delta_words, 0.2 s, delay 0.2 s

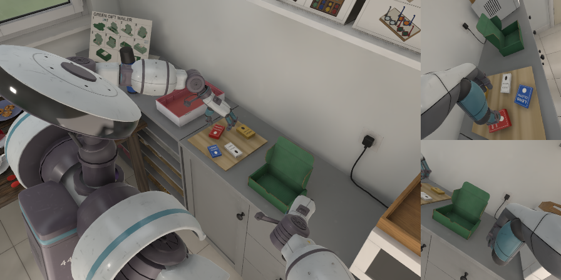R 279 1001 659, 9 95 31, 62 -30 72, 0, tips 30 54 100, 26 60 154, 9 54 93. L 29 1034 1181, 1 98 17, -95 -4 30, 67, tips 21 -16 153, 30 -102 155, 6 -104 154. Base. Camera 1958, -1 69 72, 100 1 0

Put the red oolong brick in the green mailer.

R right 0t501500500i500499500m500500500 L left 12 down 30 away 64 tipaway 1 cw 6 open 3t500503500i500499500m500500500 B500500500
